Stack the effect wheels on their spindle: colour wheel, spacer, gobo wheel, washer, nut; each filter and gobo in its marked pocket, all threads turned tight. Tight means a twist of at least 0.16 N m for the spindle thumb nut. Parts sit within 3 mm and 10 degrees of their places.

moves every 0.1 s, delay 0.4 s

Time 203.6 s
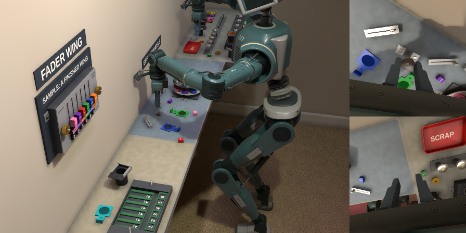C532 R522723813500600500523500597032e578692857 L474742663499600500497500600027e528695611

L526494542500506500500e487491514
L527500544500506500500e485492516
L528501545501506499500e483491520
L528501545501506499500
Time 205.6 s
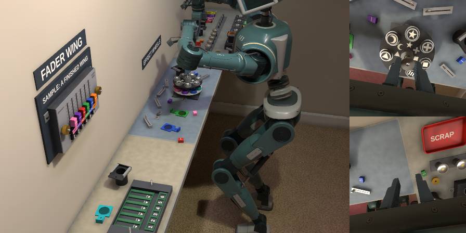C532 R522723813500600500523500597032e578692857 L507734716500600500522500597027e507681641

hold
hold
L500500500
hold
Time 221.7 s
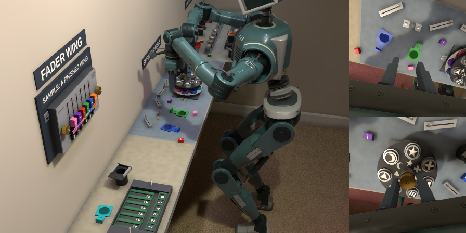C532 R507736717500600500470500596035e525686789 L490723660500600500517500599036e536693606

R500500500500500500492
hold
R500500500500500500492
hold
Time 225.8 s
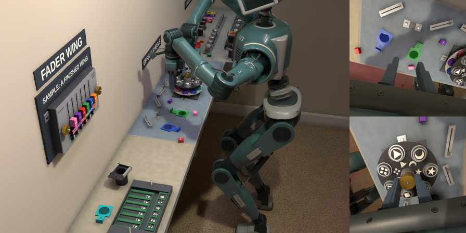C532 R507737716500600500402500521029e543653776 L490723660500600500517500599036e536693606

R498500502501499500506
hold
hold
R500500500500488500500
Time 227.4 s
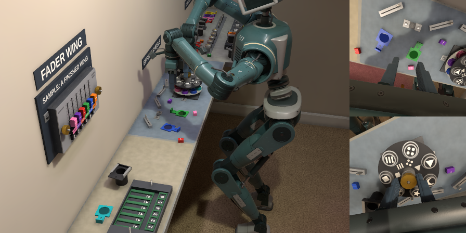C532 R507737717500600500472500404035e534664784 L490723660500600500517500599036e536693606

R500500500500444500500
R500500500500444500500
R500500500500444500500
R501500499500443500500
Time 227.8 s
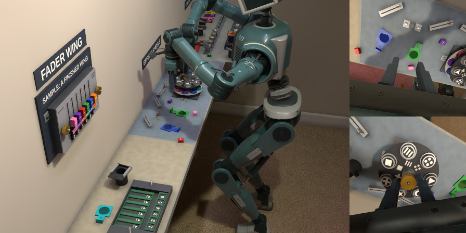C532 R507737717500600500550500414035e531670787 L490723660500600500517500599036e536693606

R501500499500443500500
R500500500500444500500
R500500500500444499500e497509501
R500500500500444500500
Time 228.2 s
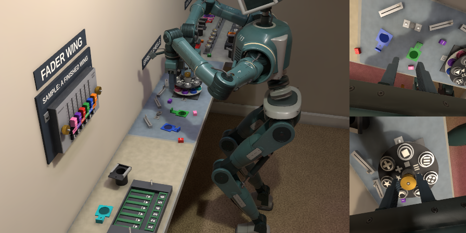C532 R507736717500600500599500486035e528677788 L490723660500600500517500599036e536693606

R500500499500443500500
R500500500500443500500
R500500500500444500500
R500500500500444500500
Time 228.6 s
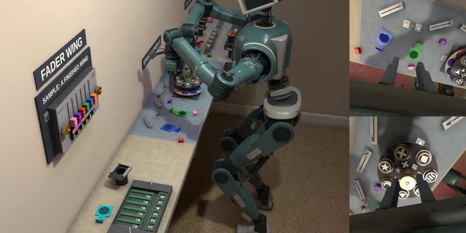C532 R507736717500600500579500562035e527681789 L490723660500600500517500599036e536693606

R500500500500443500500
R500500500500456500500
R500500500500477500500
hold
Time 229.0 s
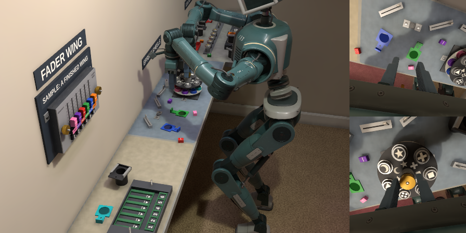C532 R507736717500600500519500598035e526684789 L490723660500600500517500599036e536693606

hold
hold
R500500500500501500492
hold
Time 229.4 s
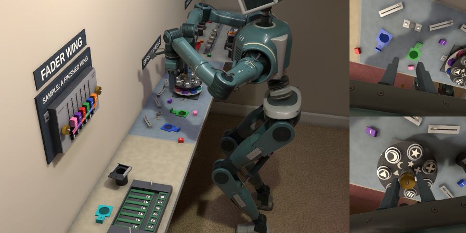C532 R507736717500600500469500595035e525687789 L490723660500600500517500599036e536693606

R500500500500500500500
R500500500500500500492
hold
hold
R500500500500512500500
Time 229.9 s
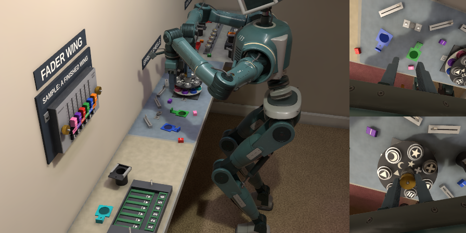C532 R507736717500600500470500595029e525687789 L490723660500600500517500599036e536693606

R500501500500533500500e502492501
R500501500500550500500
R500501500500556500500
R500501501500557500500
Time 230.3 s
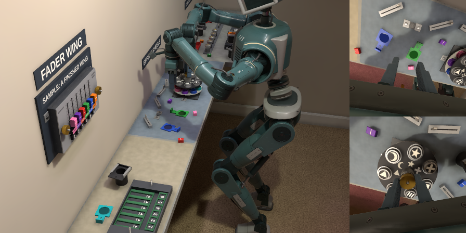C532 R507736717500600500471500596029e525687789 L490723660500600500517500599036e536693606

R500501501500556500500
R500501501500556500500
R500501501500557499500
R500501501500557499500
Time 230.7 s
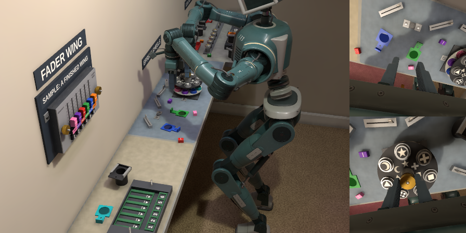C532 R507736717500600500530500596029e526684789 L490723660500600500517500599036e536693606

R500501501500557500500e504487498
R500501501501557500500
R500501501501557499500
R500501501501557499500
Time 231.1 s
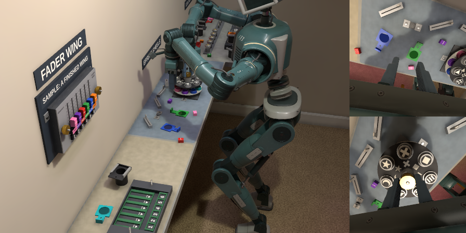C532 R507736717500600499594500535029e527679789 L490723660500600500517500599036e536693606

R500501501501556500500
R500501501501557500500e507485496
R500501501500557500500
R500501502501557500500
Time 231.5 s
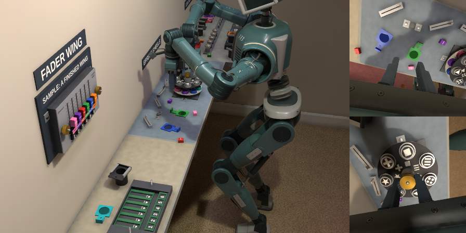C532 R507736717500600499594500466029e528675788 L490723660500600500517500599036e536693606

R500501502501556499500
R499501502500557499500
R499501502501557500500
R499501502501557500500e510482491
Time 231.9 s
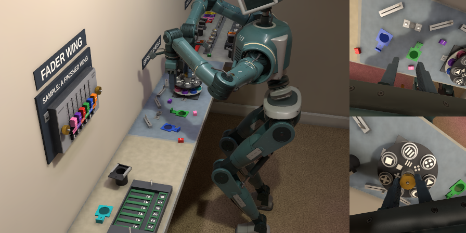C532 R507736716499600499531500405029e532668786 L490723660500600500517500599036e536693606

R499501502501557500500
R499501502501557500500
R499501502501557500500
R499501503501557500500
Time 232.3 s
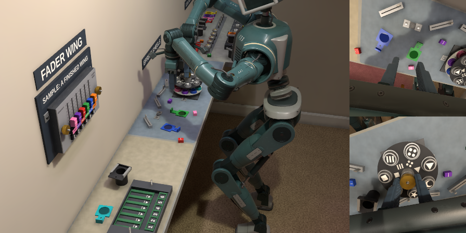C532 R507737716500600499462500408029e534664784 L490723660500600500517500599036e536693606

R499501503501556500500
R499501503501545500500
R498500503501523500500
L500500501
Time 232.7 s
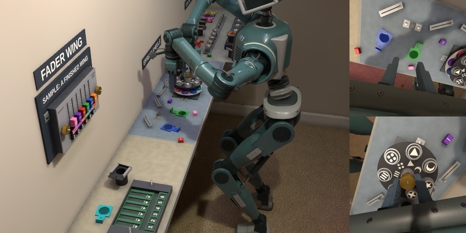C532 R507737716500600499403500474029e539656779 L490723660500600500517500599036e536693606

hold
R498500503501500500500
R498500503501500500510
R498500503501500500506
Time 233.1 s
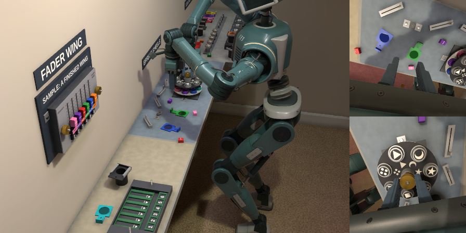C532 R507737716500600499403500524029e542653776 L490723660500600500517500599036e536693606

hold
hold
hold
R500500500
R500500499501487500500
